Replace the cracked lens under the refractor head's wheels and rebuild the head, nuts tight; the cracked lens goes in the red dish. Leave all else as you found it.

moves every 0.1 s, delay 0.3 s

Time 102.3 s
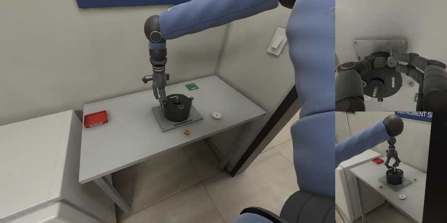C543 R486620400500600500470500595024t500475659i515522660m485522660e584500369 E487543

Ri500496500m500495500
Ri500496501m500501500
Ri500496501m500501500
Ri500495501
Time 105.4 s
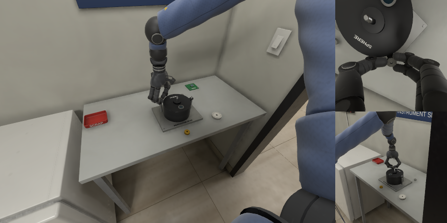C543 R486621400500600500469500405011t500480658i515513660m485515660e574481361 E487543

R497498499500452500500e487488493
R497498499500451500500
R497497499500451500500
R497497498500451500500e485487493
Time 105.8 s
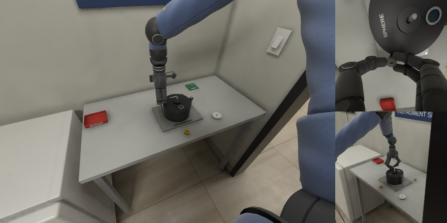C543 R486621400500600500533500406011t500480658i515513660m485515660e569475357 E487543

R498498498500451500500
R498498498500452500500
R498497498500452500500e484489491
R498498498500452500500e486491493
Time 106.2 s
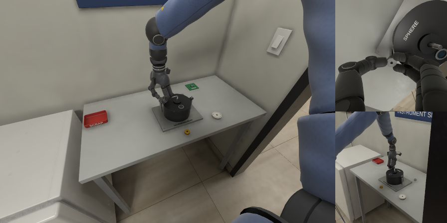C543 R486621400500600500592500461011t500480658i515513660m485515660e564469354 E487543

R498498498500453500500e494497498
R499497498500453500500e500501501
R500498498500453500500e501502502
R500498498500454500500t500507496i500495497m500493496e501502502
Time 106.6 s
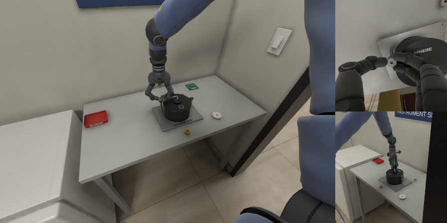C543 R486620400500600499597500524011t500480658i515513660m485515660e559465351 E487543

R500497498500454500500t500502499i500499499m500498499e501502502
R500498498500456500500t500499500i500501500m500501500e501503502
R500498499500471500500t500498500i500502500m500502500
R500498499500489500500t500497500i500503500m500503500
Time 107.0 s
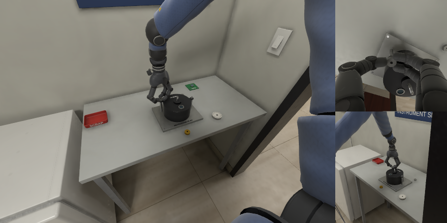C543 R486620400500600500559500581012t500480658i515513660m485516660e559465350 E487543

Rt500495500i500507500m500506500
Rt500494500i500510499m500507499
Rt500497500m500505499
Rt500501501i500504500m500502500
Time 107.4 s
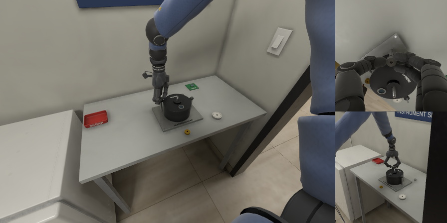C543 R486620400500600500527500596018t500477658i515516660m485518661e559465350 E487543

R499499499500503500500
R498499499500519500500e519520516
R498499499500538500500t500501500e542544531
R500500500500547500500e550561538
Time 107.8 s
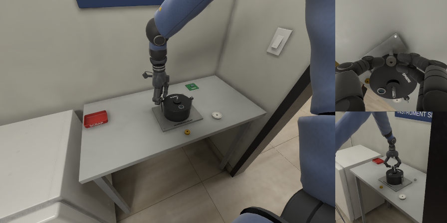C543 R486620400500600500528500596028t500473659i515524660m485524660e559465350 E487543

R501500500500549500500e535552529
R500499499501549499500
R497498497501549499500
R497498497500549499500
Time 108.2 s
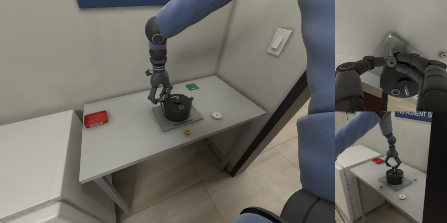C543 R486620400499600499575501566026t500475659i515524660m485524660e577485363 E487543

R500500499500549500500e506516507
R500500501500549500500
R499499500501549500500
R499499499501548499500e504512506
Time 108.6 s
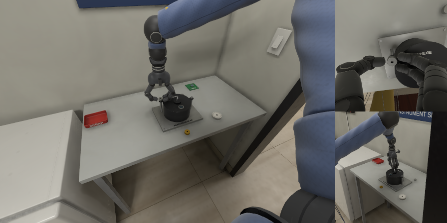C543 R486620400500600500599500488026t500475659i515524660m485524660e580491366 E487543

R500499498500549500500
R499498499500548500500
R500499499500545500500e501505502
R499499499500544500500
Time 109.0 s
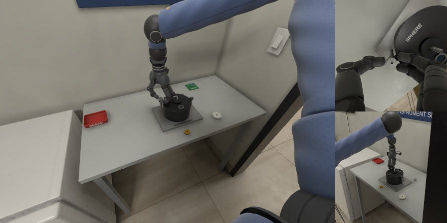C543 R486620400500600500572500430026t500475659i515524660m485524660e583497368 E487543

R499498498501545499500e501507503
R500500499500547499500
R500499499500548500500e504512505
R500499498500547500500
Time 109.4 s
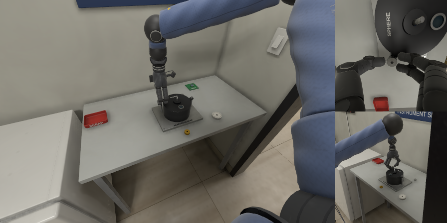C543 R486620401500600500502500400026t500475659i515524660m485524660e584500369 E487543

R500499498501547500500e504511504
R499499498501547500500
R499498498500547500500
R500499498500547500500e501512504
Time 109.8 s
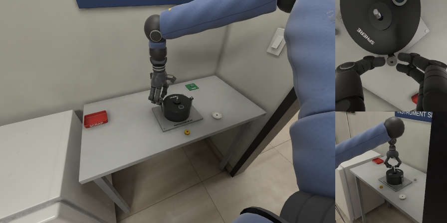C543 R486621401500600500442500418026t500475659i515524660m485524660e586504371 E487543

R500499499500547500500t500505500i500495500m500495500
R499499498500547500500e502510503
R499499498500546500500i500495500m500495500
R499499498500546499500t500498500i500495500m500495500
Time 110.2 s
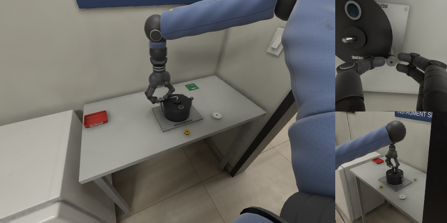C543 R486620400500600500403500477026t500475659i515524660m485524660e587509372 E487543

R499499498500545499500i500495500m500495500e501510504
R498499499501531500500i500495500m500495500
Rt500501500i500499500m500499500
R500498498500502500500t500504498i500499499m500498498
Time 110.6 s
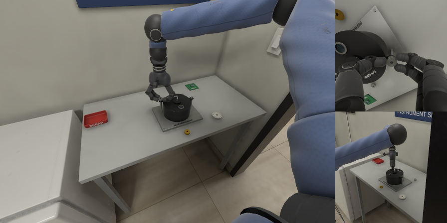C543 R486621400500600499415500553018t500477659i515517660m485517661e587513373 E487543

Rt500507497i500498498m500496497
R499498499500498500500t500508496i500495497m500494496
R499498499500484500500
R499498499500465500500i500495498m500494498e499494498
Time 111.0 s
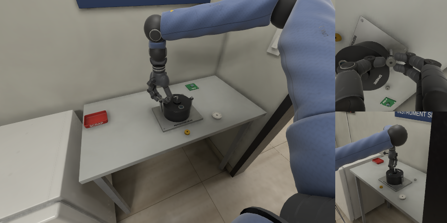C543 R486621400500600500422500562016t500478659i515516660m485516660e588513374 E487543

R499498499500455500500t500506498
R499498499500454500500t500507497i500494498
R499498500500454500500t500508496i500493497m500494497e497493498
R499498500500453500500
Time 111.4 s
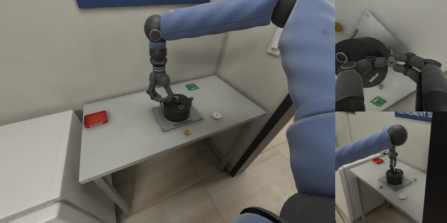C543 R486621400500600500405500531013t500479658i515515659m485515660e587511373 E487543

R499498499500453500500e497491497
R499498499500453500500
R499498500500453500500e496491497
R499498500500453500500
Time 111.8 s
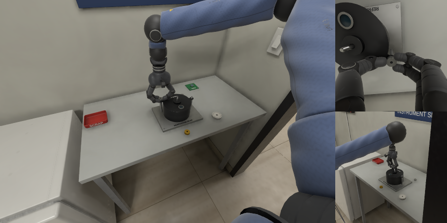C543 R486621400500600500408500462013t500479658i515515660m485514660e586507372 E487543

R499498499500453500500
R499498499500452500500e495490497
R499498500500452500500
R498498499500451500500
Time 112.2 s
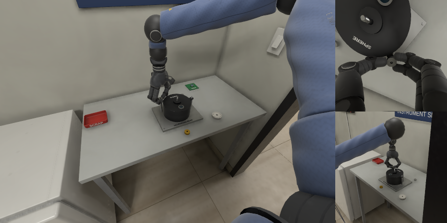C543 R486620401500600500455500411012t500479658i515515660m485514660e585503370 E487543

R499498499500451500500e494489496
R499498499500451500500
R499498499500451500500
R499497499500451500500e494490496
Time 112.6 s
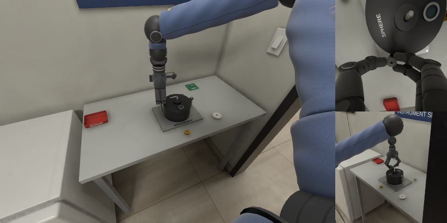C543 R486621400500600500536500407012t500480658i515515660m485514660e583497368 E487543

R499498499500451500500
R498498499500451500500e493488495
R499497499500451500500
R499498499500451500500
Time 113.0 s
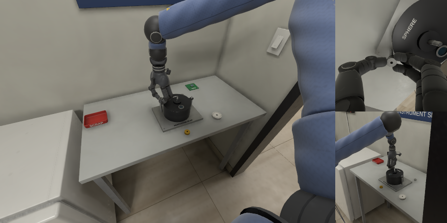C543 R486621400500600500585500448012t500480658i515515660m485514660e580492366 E487543

R499498499500451500500e493489495
R499497499500451500500
R499498499499451500500
R500498499499451500500t500505498i500495497m500495498e492488494
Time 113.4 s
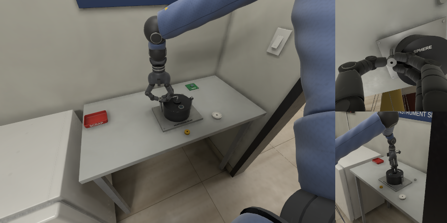C543 R486620400500600500596500529012t500480658i515515660m485515660e577486363 E487543

R500497499500451500500t500502499i500498499m500499499
R499497499500455500500t500499500i500501500m500501500
R499498499500472500500t500498499i500502500m500503500
R499498499500490500500t500497500i500504500m500504500
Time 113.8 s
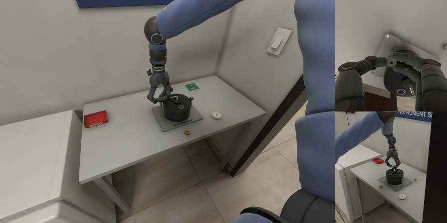C543 R486621400500600500558500581013t500479658i515515660m485514660e573480360 E487543

Rt500496500i500506500m500505500
R500499499t500496500i500507500m500508500
Rt500498500i500505500m500505500
Rt500501500
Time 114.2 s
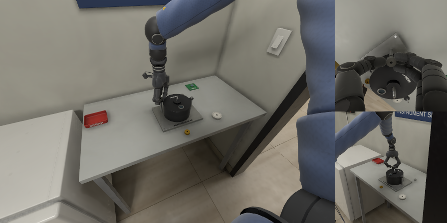C543 R486620400500600500527500596020t500476658i515519660m485519660e572478359 E487543

R499499498500513500500e509516509
R499499499500533500500
R499500500500545500500
R498499499500549500500
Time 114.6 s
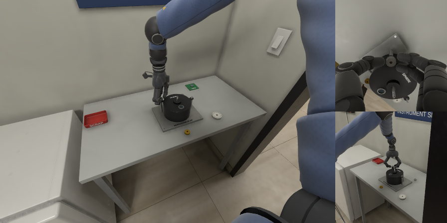C543 R486620400500600500530500595027t500474658i515523660m485524660e574481361 E487543

R498498498501549500500
R499498499501549499500
R499499499500549499500
R499499500500549500500e506515507
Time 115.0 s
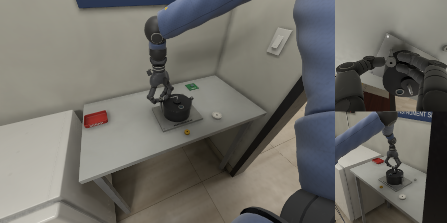C543 R486620400500600500583501556026t500475658i515524660m485524660e579488364 E487543

R499499500501549500500
R499499499501549500500e505514506
R499499498500548500500
R500498499500546500500e504512505
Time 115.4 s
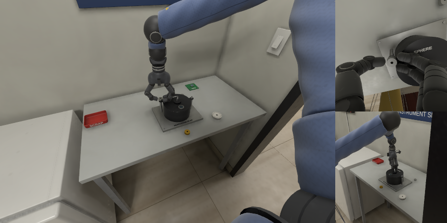C543 R486620401500600500599500485026t500475658i515524660m485524660e581494367 E487543

R500499499500544500500e501505502
R499499499500545500500
R499499499501547499500e502509504
R500499499501548499500
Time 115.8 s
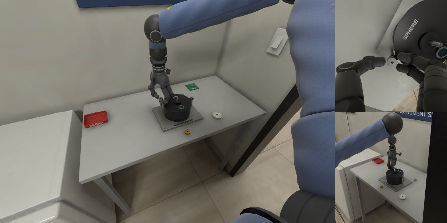C543 R486620401500600500564500423026t500475658i515524660m485524660e583498368 E487543

R500499498500549500500e504511504
R500499498500548500500
R500499498500547500500
R499499499500547500500e503512504
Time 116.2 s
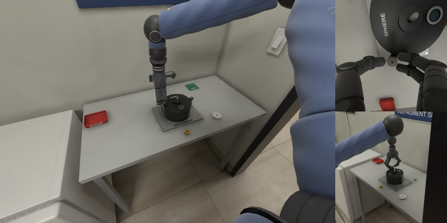C543 R486620401500600500488500401026t500475658i515524660m485524660e585502370 E487543

R499499499500547500500
R499498498501547499500
R500498498501547499500e502511504
R500499498500546500500t500504500i500497500m500496500
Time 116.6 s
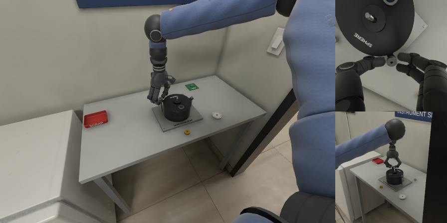C543 R486620401500600500426499433026t500475658i515524660m485524660e586506371 E487543

R499499498500546500500t500506500i500495500m500495500e503512504
R499499498500547500500i500495500m500495500e502509503
R499499498501547500500t500499500i500495500m500495500
R499499498501547500500i500495500m500495500
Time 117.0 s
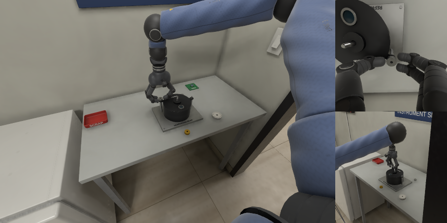C543 R486620400500600500401500489023t500477658i515522660m485522660e587511373 E487543

R498499498500536500500i500495500m500495500e500509503
R499499499500517500500i500495500m500498500
R499499499500504500500t500502499i500499499m500498499
Rt500506497i500498498m500496497
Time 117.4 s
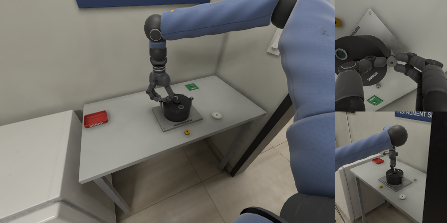C543 R486620400500600500417500555017t500477659i515517660m485517661e588514374 E487543

Rt500507497i500498498m500495497
Ri500497498
R500498499500497500500t500507498i500496499m500494498
R500498499500480500500
R500498499500463500500t500507497i500495498m500493497e498494498
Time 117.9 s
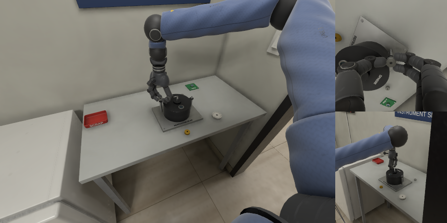C543 R486621400500600500421500562014t500478658i515514659m485515660e588514374 E487543

R499498500500455500500t500508496i500494497
R499498500500453500500t500508496m500492496
R499498500500453500500e497492498
R499498500500453500500
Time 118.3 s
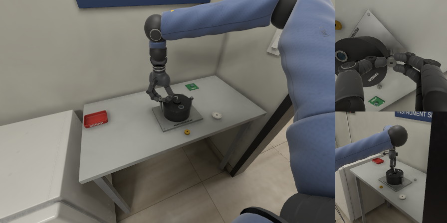C543 R486620400500600500402500519013t500479658i515514660m485515660e588512373 E487543

R499498500500453500500e497491497
R499498500500453500500
R498498500500453500500
R498498500500453500500e495491498
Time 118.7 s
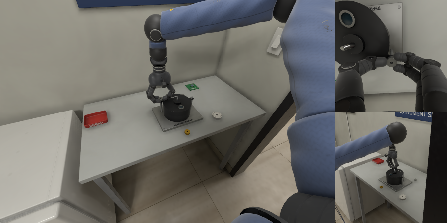C543 R486620400500600500409500458012t500479658i515514660m485515660e587508372 E487543

R498498500500453500500
R498498500500453500500e495490497
R498498500500452500500
R498498499500451500500
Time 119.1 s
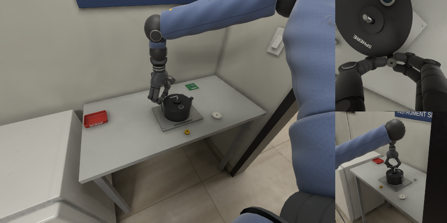C543 R486621401500600500467500406012t500480658i515514660m485515660e585504371 E487543

R498498499500451500500e494489496
R498498499500451500500
R498498499500451500500
R498498499500451500500e494490496
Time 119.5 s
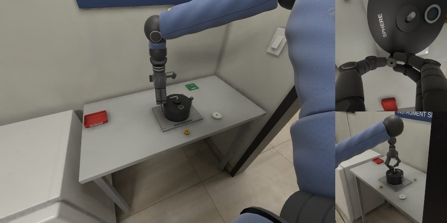C543 R486621401500600500531500405012t500480658i515514660m485515660e583498369 E487543

R498498499500451500500
R499498499500451500500
R499498499500451500500e493488495
R499498499500451500500
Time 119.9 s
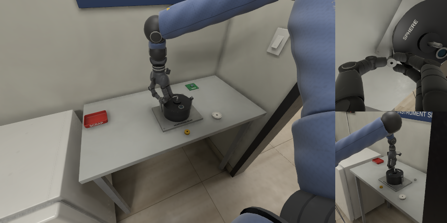C543 R486620401500600500591500459012t500480658i515514660m485515660e581493367 E487543

R499498498500451500500
R499497499500450500500e493488495
R500498499500451500500
R499498498500451500500t500505498i500497499m500495498
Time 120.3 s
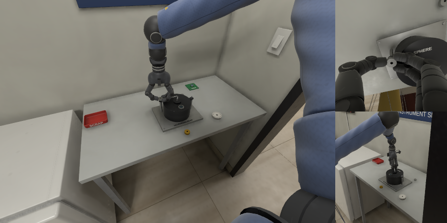C543 R486620400500600500595500532012t500480658i515514659m485515660e578488364 E487543

R500498499499451500500t500501500i500499500m500499500e491488493
R500498499499457500500t500499500i500502500m500501500
R500498499500476500500t500498499i500503500m500503500
Rt500497499i500504500m500504500
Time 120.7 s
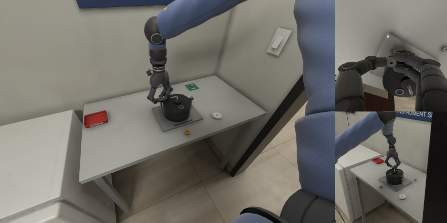C543 R486620400500600500555500583012t500479658i515514660m485515661e574482361 E487543

Rt500495500i500508500m500507500
R499499498500500500500
Rt500497500m500504499
Rt500501500
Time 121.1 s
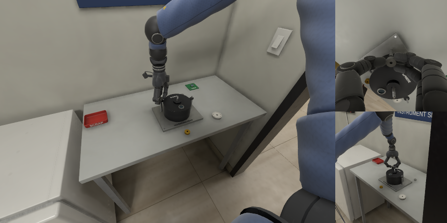C543 R486620400500600500528500596019t500476658i515517660m485518661e574480360 E487543

R499498499500515500500t500502500e511519511
R499499499500535500500
R501500500500546500500
R499499499501549499500
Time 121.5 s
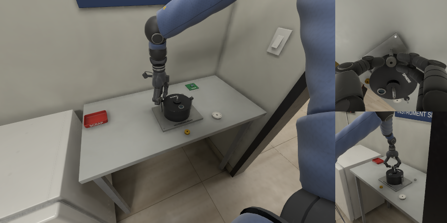C543 R486620400500600500530500595027t500473658i515523660m485523660e575482362 E487543

R498498498501549499500
R498498499500549500500
R499499500500549500500e507515507
R500499500501549500500
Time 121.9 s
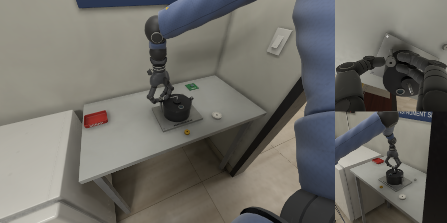C543 R486620400500600500588500547026t500475659i515523660m485523660e579490365 E487543

R499499499501549500500
R499499498500549500500e504514506
R499499499500548500500
R500499499500545499500e500504502
